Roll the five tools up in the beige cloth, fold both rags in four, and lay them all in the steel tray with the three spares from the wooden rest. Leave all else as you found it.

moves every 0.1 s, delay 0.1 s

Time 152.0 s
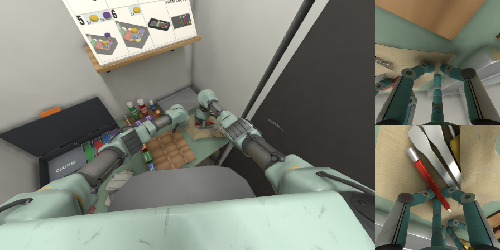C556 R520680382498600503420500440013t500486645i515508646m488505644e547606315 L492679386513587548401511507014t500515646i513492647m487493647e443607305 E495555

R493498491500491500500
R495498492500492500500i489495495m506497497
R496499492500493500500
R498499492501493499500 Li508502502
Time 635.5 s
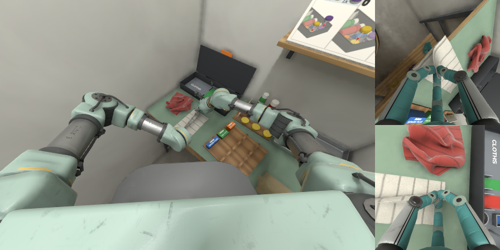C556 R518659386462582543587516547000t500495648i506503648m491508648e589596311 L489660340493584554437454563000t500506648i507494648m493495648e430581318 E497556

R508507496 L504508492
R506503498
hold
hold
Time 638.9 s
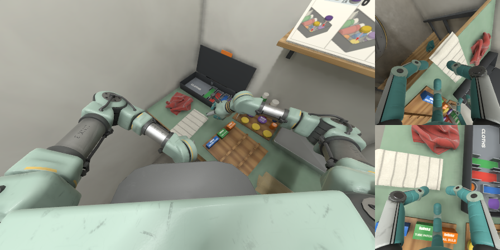C556 R536648370462582543587515547040t500472646i524514647m476514647e612589299 L493653324493584554437454563044t500530647i526485647m474485647e437581320 E497556

L479503507507511486500
L478502508508512485500
R498498499 L478502508508512484500
L479503508508513484500
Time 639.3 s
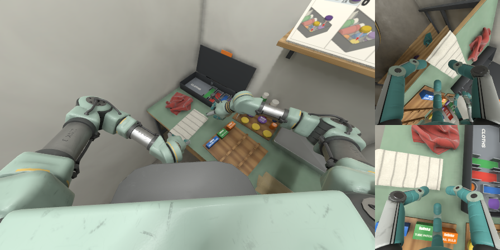C556 R536648370462582543587515547040t500472646i524514647m476514647e612589299 L488654327509580559438458566052t500534647i529483647m471483647e422583316 E497556

L480503508508513484500
L481504507509513485500e445500471
L482506506509513485500e447507464
L483509505509512485500e451513460
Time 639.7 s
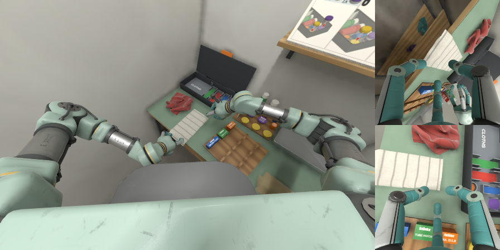C556 R537647370462582543587515547040t500472646i524514647m476514647e612589299 L482655330533570563441463572052t500534647i530483647m470483647e400583305 E497556

L485510504512510485500
L487513502516508486500
L489516500519506487500
L491518498520505487500
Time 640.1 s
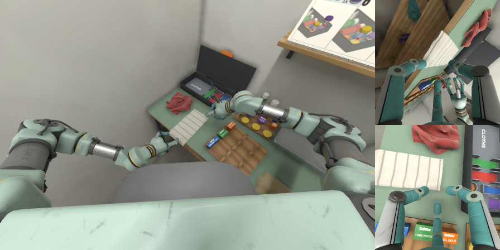C556 R537647370463582543587515547040t500472646i524514647m476514647e612589299 L478658332549557567442464573052t500534647i530483647m470483647e390588296 E497556

L493520497520504487500
L494521497520504487500
L494522496520504488500
L495522496520504488500
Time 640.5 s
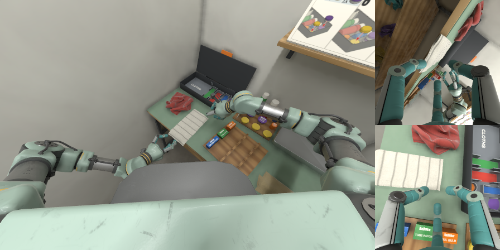C556 R537647370463582543587515547040t500472646i524514647m476514647e612589300 L476664333558533574440457567052t500534647i530483647m470483647e388600284 E497556

L496522496520504488500
L497521496519505488500
L499515496514504491500
hold
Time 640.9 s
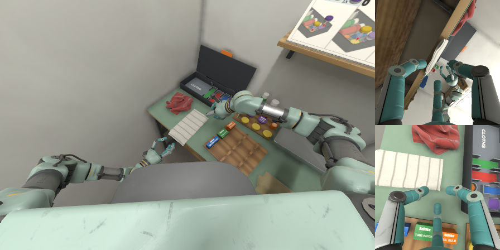C556 R537647370463582543587515547040t500472646i524514647m476514647e612589300 L474672332565505576436450559052t500534647i530483647m470483647e396614276 E497556

L500501498
hold
hold
hold
L506499507
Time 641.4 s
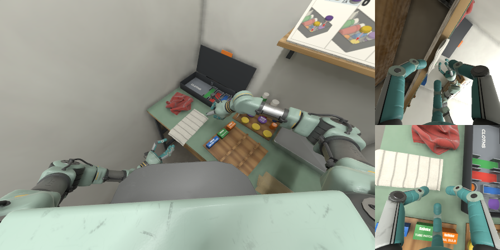C556 R537647370463582544587515547040t500472646i524514647m476514647e612589300 L474673331566500575435450557052t500534647i530483647m470483647e397615276 E497556

L513498515
L519498521
R500499499 L521498522
L517498518
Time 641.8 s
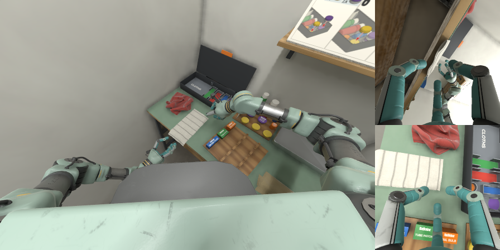C556 R537647370463582543587515547040t500472646i524514647m476514647e612589300 L478673336566500575435450557052t500534647i530483647m470483647e402616279 E497556

L513497514
L509497509e510499510
L507497507t500495500i496502500m505502500
L504498504t500494500i495503500m505503500
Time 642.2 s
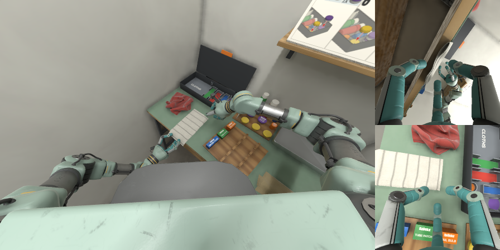C556 R536647370462582543587515547040t500472646i524514647m476514647e612589299 L482673341566500575435450557052t500534647i530483647m470483647e404616281 E497556

L502498502t500494500m505503500
L501498500t500494500i495503500m505503500
L501497500t500494500i495503500m505503500
Lt500494500i495503500m505503500
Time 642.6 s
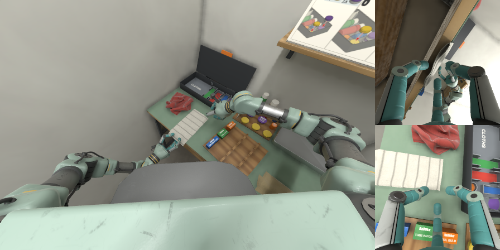C556 R537648370463582543587515547040t500472646i524514647m476514647e612589299 L483673342566500575435450557040t500527647i525486647m476486647e405616282 E497556

Lt500494500i495503500m505503500
L499498499t500494500i495503500m505503500
Lt500494500i495503500m505503500
Lt500494500i495503500m505503500
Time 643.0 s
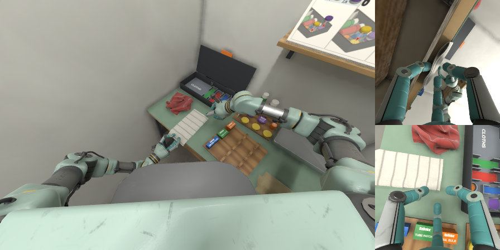C556 R537648370463582543587515547040t500472646i524514647m476514647e612589299 L484672342566500575435450557026t500520647i519489647m481489647e405616282 E497556

Lt500494500i495503500m505503500
Lt500494500i495503500m506503500
L500499499t500494499i495503499m506503499
Lt500494499i494503499m506503499
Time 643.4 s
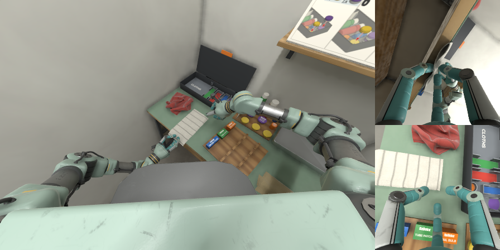C556 R537648370463582543587515547040t500472646i524514647m476514647e612589299 L483672342566500575435450557011t500511647i513493647m488493647e405616282 E497556

Lt500495500i495503500m505503500
Lt500496500i496502500m504503500
Lt500495500i495503500m505503500
Lt500493499i493504499m506504499
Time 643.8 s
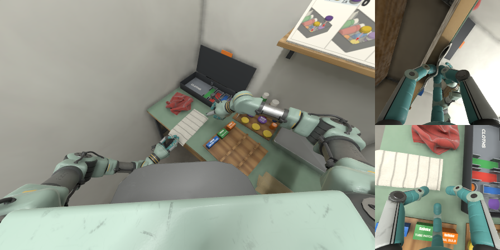C556 R536648370463582543587515547040t500472646i524514647m476514647e612589299 L483672342566500575435450557004t500508648i510494648m492495648e405616282 E497556

Lt500492499i495503499m507504499
Lt500495498i494504497m505503498
Lt500483491i480513487m520511487
Lt500473482i467520474m531518474
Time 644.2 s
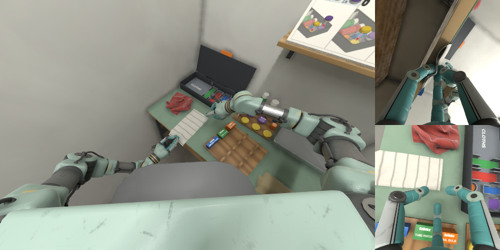C556 R537648370463582543587515547040t500472646i524514647m476514647e612589299 L483672342566500575435450557000t500506649i509493649m494498648e405616282 E497556

Lt500467477i461523465m537521465
Lt500468477i462523465
hold
L500498499
L500493500499500501500
L501487500497500502500
L501482501496500503500
L501479501495500504500
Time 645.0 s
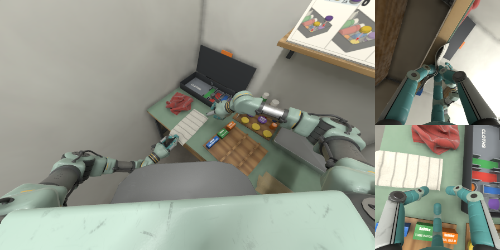C556 R537648370463582543587515547040t500472646i524514647m476514647e612589299 L484670342566502575436450558000t500505649i509493649m494498648e404615283 E497556

L502475502494501506500
L502472502492501508500
L503469502491501509500
L503467501490501509500e481465518
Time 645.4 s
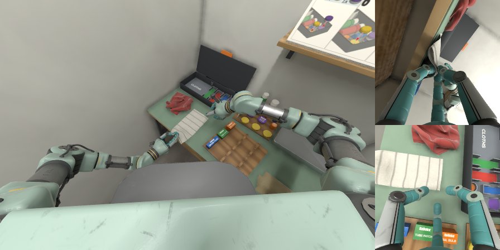C556 R537648370463582543587515547040t500472646i524514647m476514647e612589299 L484663343566513574439450562000t500505648i509493649m494498648e398608286 E497556

L503465500489502509500
L503463500489502509500
L502461498490502509500
L502459497491502509500
